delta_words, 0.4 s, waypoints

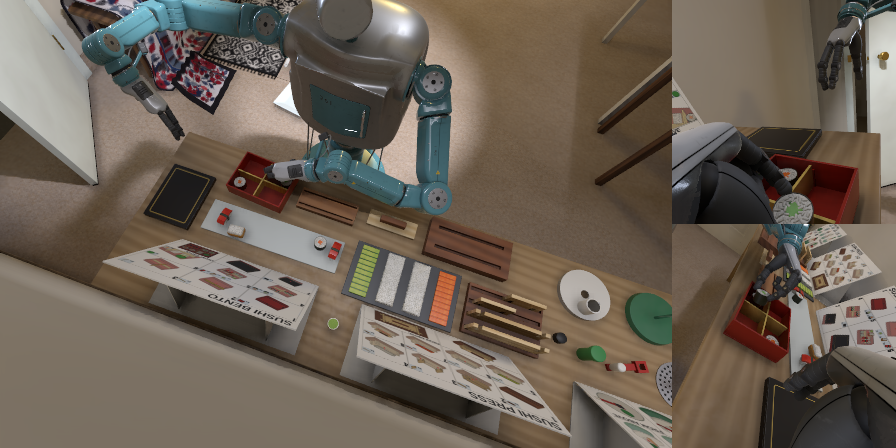R -436 833 650, 0 100 0, 73 0 -68, 96, tips 15 -12 123, 21 106 124, 4 106 125. L -123 896 544, -43 78 46, 88 24 41, 18, tips 15 -24 124, 15 -71 125, 6 -43 72. Base. Camera 969, 6 92 38, 100 -7 0

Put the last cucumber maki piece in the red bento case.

R right 0 L down 28 tipaway 0 close 3t500498500i500502500m500500501
